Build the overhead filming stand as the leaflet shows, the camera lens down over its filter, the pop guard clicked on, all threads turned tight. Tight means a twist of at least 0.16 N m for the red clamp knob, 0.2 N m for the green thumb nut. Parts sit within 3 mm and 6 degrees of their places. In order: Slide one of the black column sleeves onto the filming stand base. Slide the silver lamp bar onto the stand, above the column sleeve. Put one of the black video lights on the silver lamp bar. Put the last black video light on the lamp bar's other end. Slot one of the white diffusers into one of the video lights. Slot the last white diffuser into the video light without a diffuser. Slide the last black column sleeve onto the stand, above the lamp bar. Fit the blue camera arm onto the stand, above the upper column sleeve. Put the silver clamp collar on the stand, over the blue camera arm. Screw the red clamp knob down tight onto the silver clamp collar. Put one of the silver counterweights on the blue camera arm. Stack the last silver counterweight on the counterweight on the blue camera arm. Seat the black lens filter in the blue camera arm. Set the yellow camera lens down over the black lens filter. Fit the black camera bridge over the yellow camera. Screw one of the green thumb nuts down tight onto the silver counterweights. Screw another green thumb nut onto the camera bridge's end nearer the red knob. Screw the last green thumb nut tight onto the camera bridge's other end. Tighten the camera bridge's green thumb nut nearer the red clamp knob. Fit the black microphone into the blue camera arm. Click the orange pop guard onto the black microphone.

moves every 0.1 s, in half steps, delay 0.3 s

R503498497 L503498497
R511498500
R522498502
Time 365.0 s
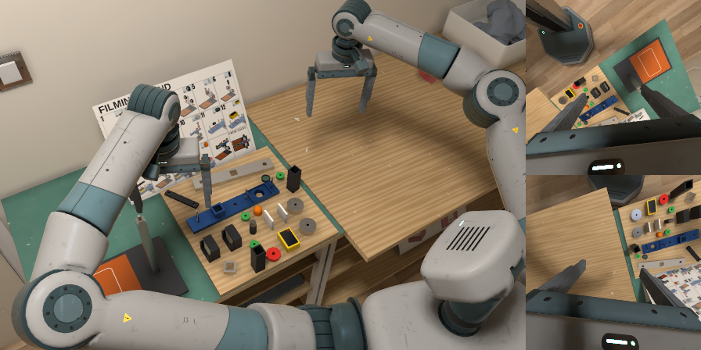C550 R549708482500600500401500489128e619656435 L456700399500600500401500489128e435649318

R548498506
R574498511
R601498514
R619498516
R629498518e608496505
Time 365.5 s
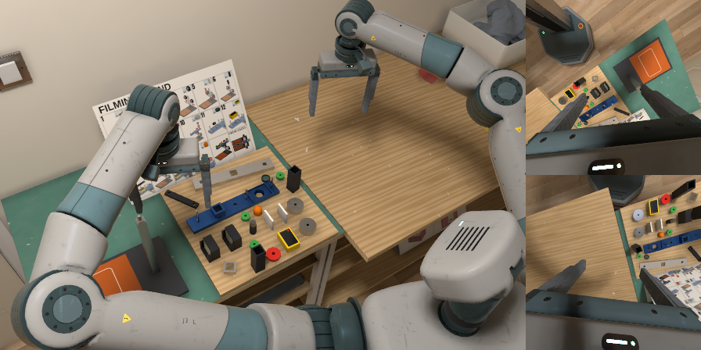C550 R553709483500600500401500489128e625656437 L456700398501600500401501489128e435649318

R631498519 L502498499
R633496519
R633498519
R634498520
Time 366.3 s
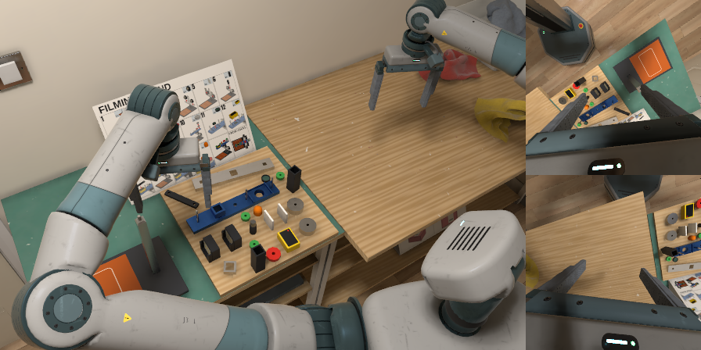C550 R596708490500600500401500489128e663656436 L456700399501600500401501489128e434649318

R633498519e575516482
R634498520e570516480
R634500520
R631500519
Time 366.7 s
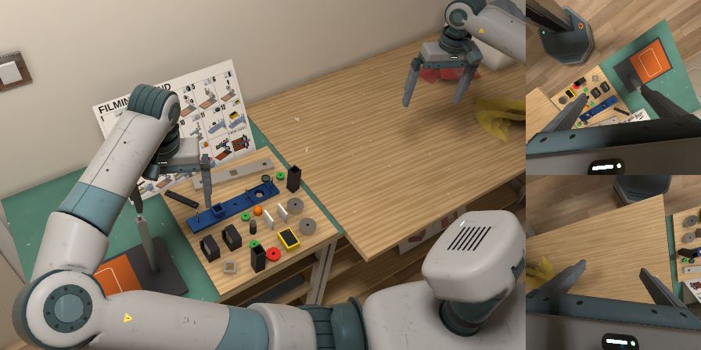C550 R619708494500600500401500489128e678658432 L456700399501600500401501489128e434649318

R631498519
R627498519
R620498518e539512484
R597500514
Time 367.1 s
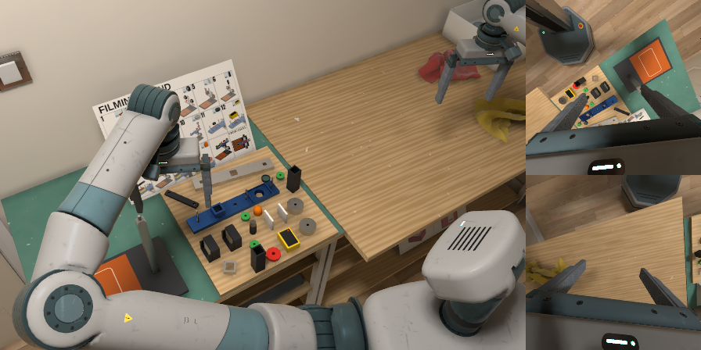C550 R642708497500600500401500489128e690662429 L456700399500600500401500489128e434649318

R568498509
R541498505
hold
hold
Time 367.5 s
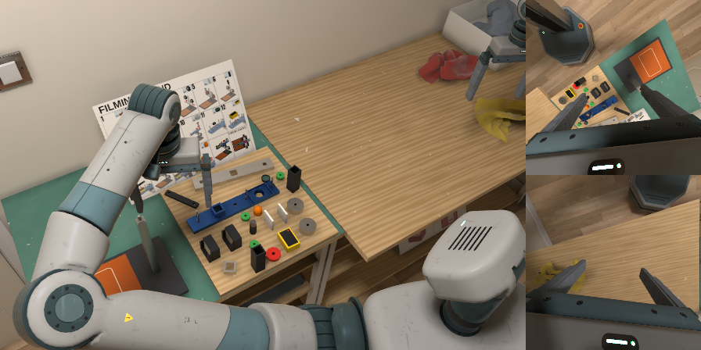C550 R661708500499600500401499489128e696663426 L456700399500600500401500489128e434649318

hold
hold
hold
hold
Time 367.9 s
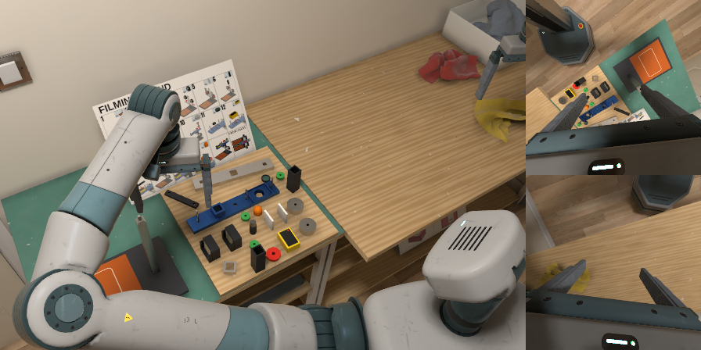C550 R664708501500600500401500489128e697664426 L456700399500600500401500489128e434649318

R500498496 L502496495
hold
hold
R503496497
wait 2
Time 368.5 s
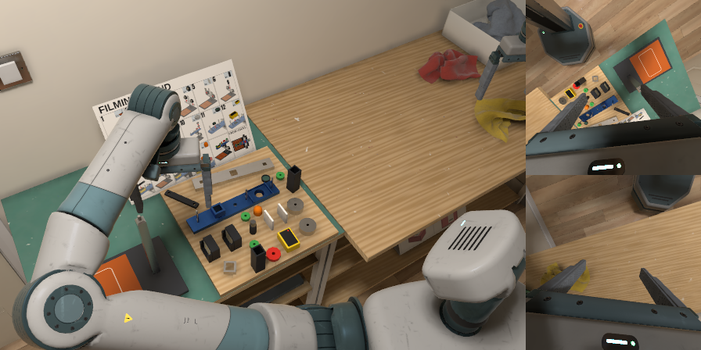C550 R664708501500600500401500489128e697664425 L456700398500600500401500489128e434649318

L501496497
R501488497e496488502 L501486497e502486504
R501470497e496472502 L501470497e502470504
R499452498e494456502 L501452497e502454504
R501442497e493450505 L501442497e502446506
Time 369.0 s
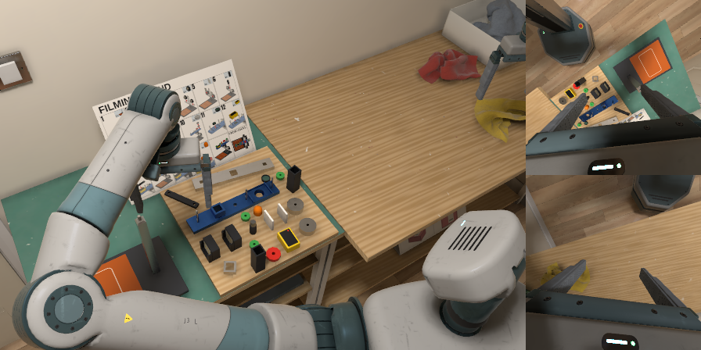C550 R664708501500600500401500489128e697663425 L456699398500600500401500489128e435649318

R501444497e495450504 L501442497e502444506
R501454497e499454503 L502454499e500450504
Re499470503
L501490497
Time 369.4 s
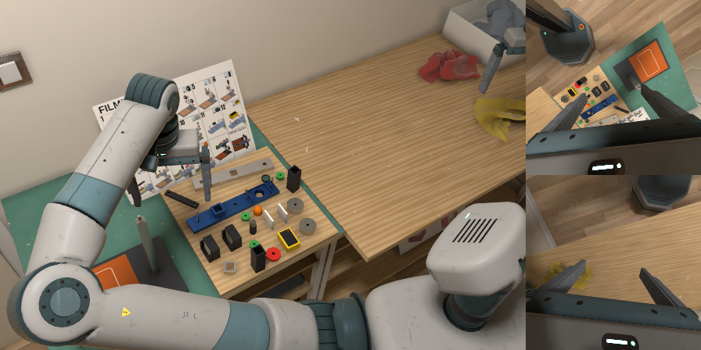C550 R664700501500600500401500489128e696655425 L456691398500600500401500489128e435640318

hold
L501496497
hold
R501496497
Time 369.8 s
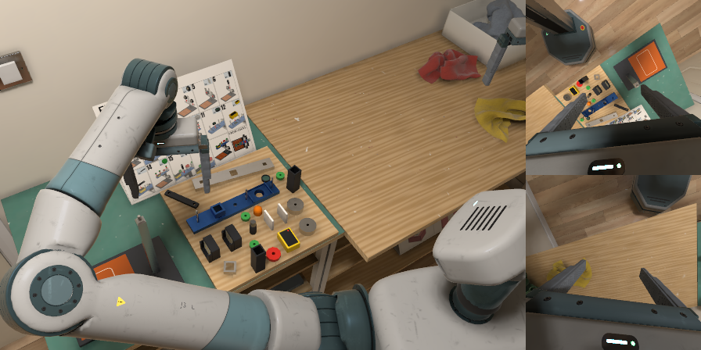C550 R664696501500600500401500489128e697651425 L456687398500600500401500489128e434637318

hold
B500500508
B500500523
B500500540
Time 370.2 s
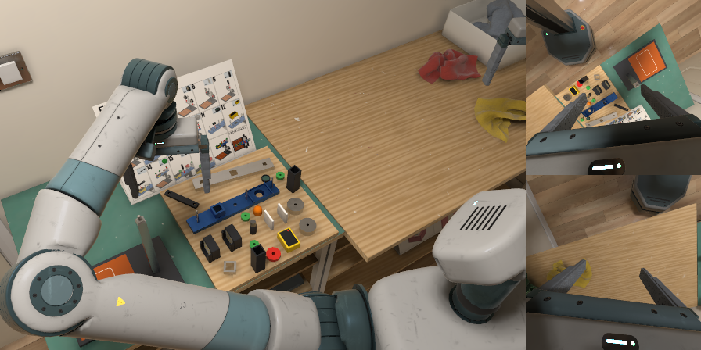C550 R664696501500600500401500489128e697651425 L456687398500600500401500489128e435636317

B500500553
B500500562
B500500566
B500500564
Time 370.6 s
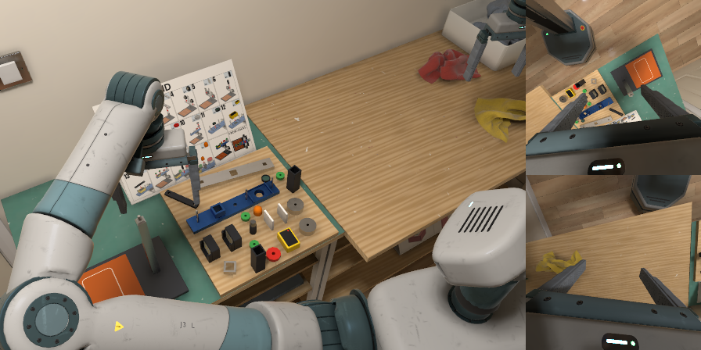C550 R645696508500600500402500478128e685651437 L449687384500600500402500478128e436636301

R504498498 B500500557
B500500546
B500500531
hold
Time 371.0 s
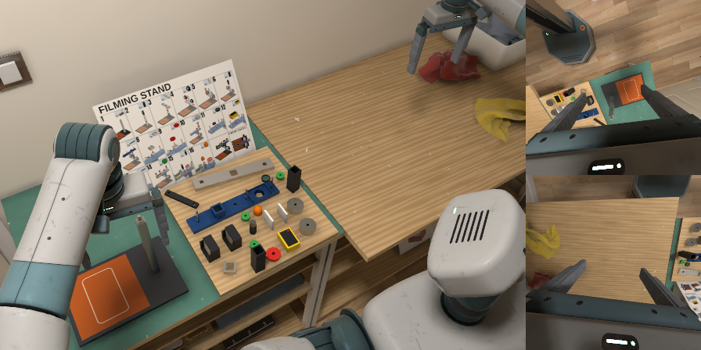C550 R608696516500600500408500460128e661651453 L439687357501600500408501460128e442637274

hold
hold
hold
hold
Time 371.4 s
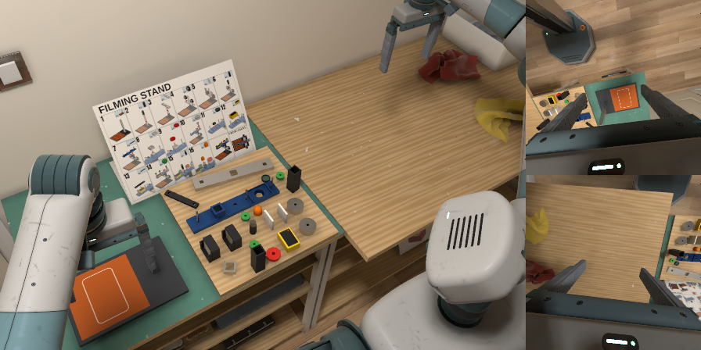C550 R597695517501600500411500455128e654651457 L437687349500600500410501455128e444637266

hold
hold
L501500497
L500504496502500499500
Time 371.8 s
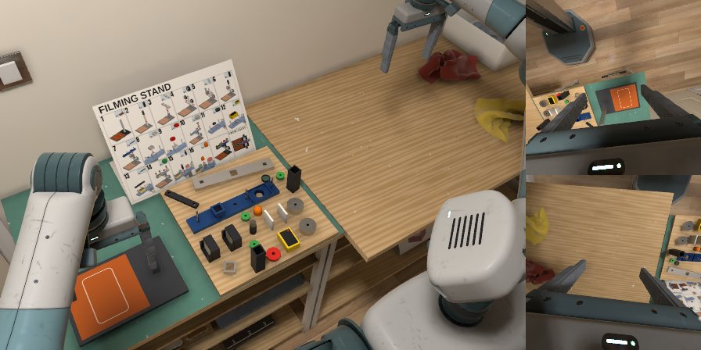C550 R598696517500600500411500455128e654651457 L437687350500600500410500455128e445636266

L498508494504500498500
L494514492505502496500e493518488
L492520490507502495500e493522483
L492526490508502494500e492530480
L490530491510504494500e488540477
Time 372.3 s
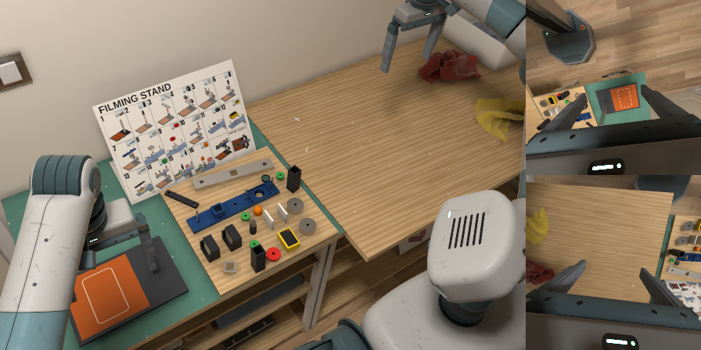C550 R598696517500600500411500455128e654651457 L437688349501600501410502456128e444639265

L491534493512504493500e486546476
L491540495513506490500e481554475
L495546498513508490500e480558478
L496552502515510489500e479564481
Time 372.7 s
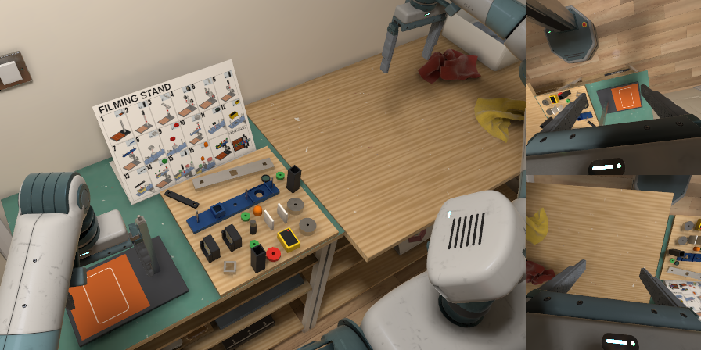C550 R598696517500600500410500455128e654651457 L435693348505600507410507458128e442646260

L499556509516512491500e476572484
L504560516518512491500e474578489
L510562524518516491500
L516564533520518490500e469586504
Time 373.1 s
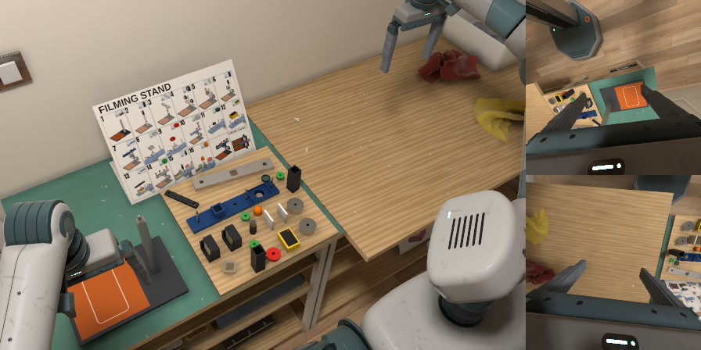C550 R598696517500600500411500455128e654651457 L434701348512598515409517463128e438657256

L524562542520522490500e467586514
L531562550520524490500e464590523
L539558558520526492500e464590532
L547554567520530492500e461590542
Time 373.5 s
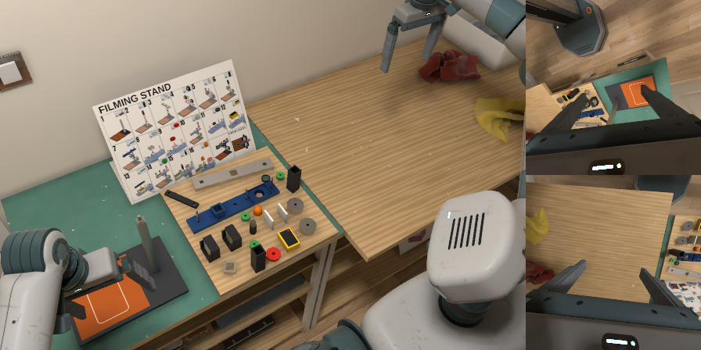C550 R598696517500600500411500455128e654651457 L435712353520595524407526474128e434672255

L554550573521532493500e461582553
L561544579522534495500
L569538582523536497500
Re496502502 L576530583522538500500e466562579
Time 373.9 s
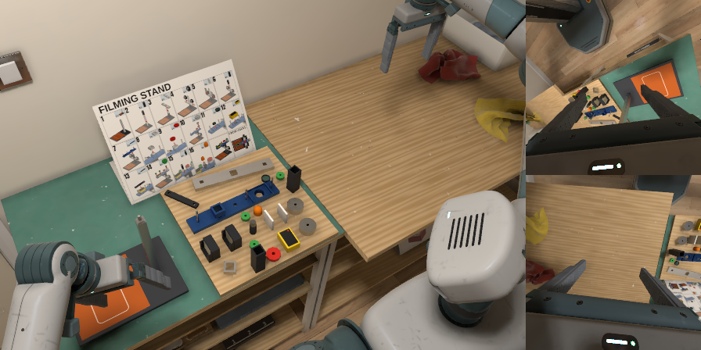C550 R598695517500600500411500455128e654651457 L442723363530590531406533494128e427686262

L582524583522538500500e467550587
L588518583520540502500e468534591
L595514582521542504500e471528598
L591508573518540508500e476516599
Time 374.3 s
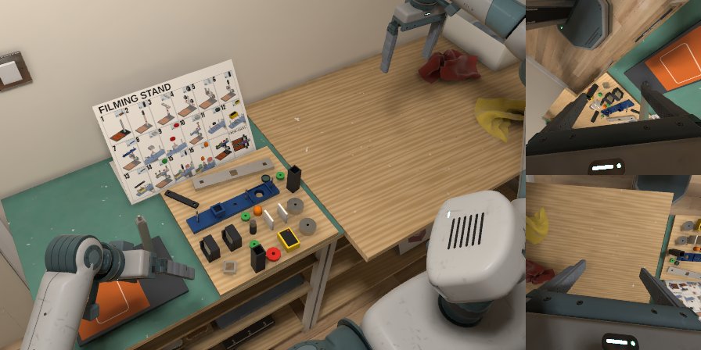C550 R598696517500600500411500455128e654651457 L453730377538586535408534517128e422697273

L589506565518540508500e481508595
L589502558517538510500e484498597
L586502551517538510500e489492593
L581500544515536511500e491482588
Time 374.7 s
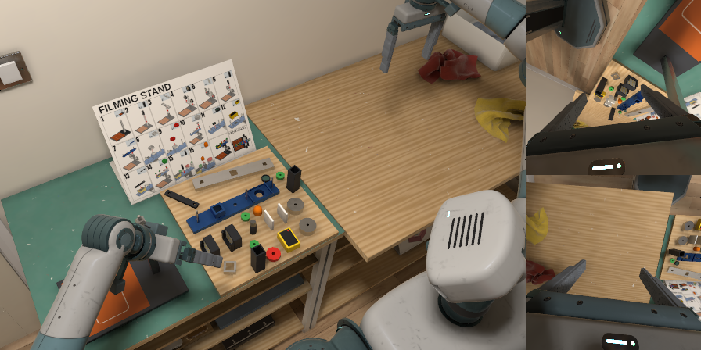C550 R598696517500600500411500455128e654651457 L468732391545583534414528543128e418700291

L575500536514534512500e496474584
L569498530512530512500e497474577
Re495500504 L565498525512530512500e501470571
L558500519509526511500e503468564
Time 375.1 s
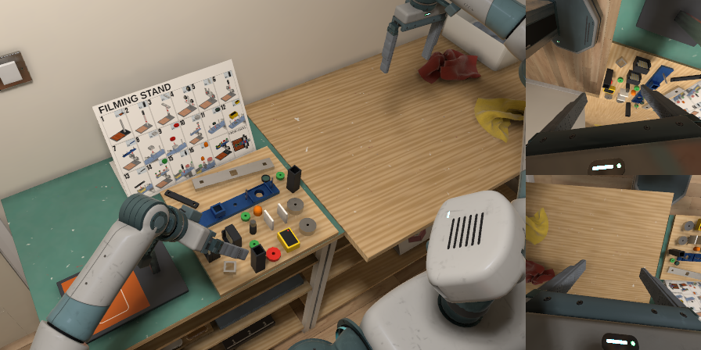C550 R598696517500600500410500455128e654651457 L483733400547583531425518564128e416698306

L550500516509524511500e503468555
L544500512506522510500e504472550
L536500509506520510500e505472543
L531500507506516508500e504478537
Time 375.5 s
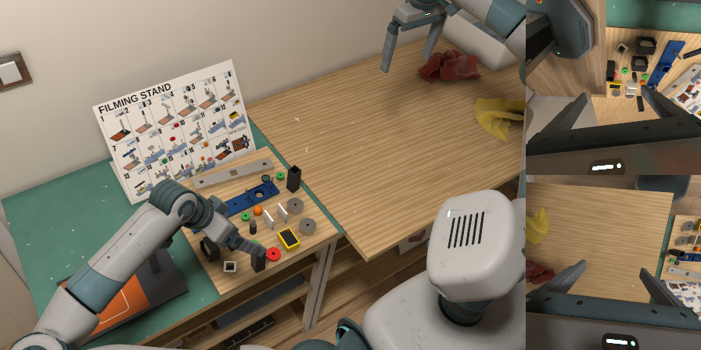C550 R598696517500600500411500455128e654651457 L494733404546584528437509577128e416692317

L524500505505512507500e506480530
L518500501502510506500e503486523
L511500500502506504500e505486517
L506498500
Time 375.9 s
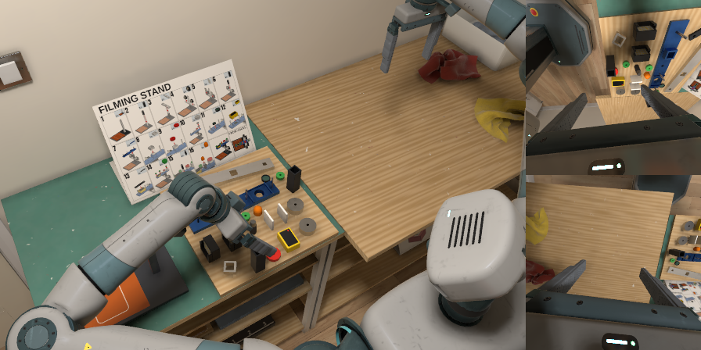C550 R598696517500600500411500455128e654651457 L500734406544586526446502584128e417688324

hold
hold
hold
hold
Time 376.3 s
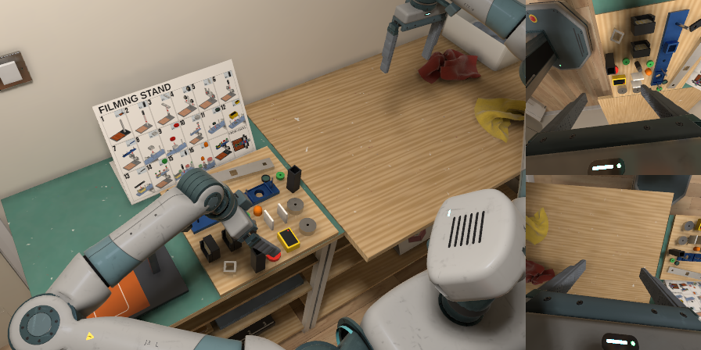C550 R598696517500600500410500455128e654651457 L502734407543587525449500586128e418686325

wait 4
L499512498
L499528498
L499554498500502500500
L501572497501502502460
L501570497501502502460
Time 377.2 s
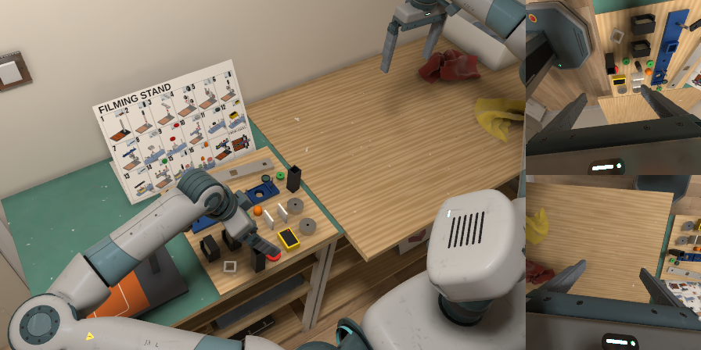C550 R598696517500600500411500455128e654651457 L502735407543587526448500586128e418687325

L501554497502500499460
L501530497502500499460
L501512497500500500476
hold
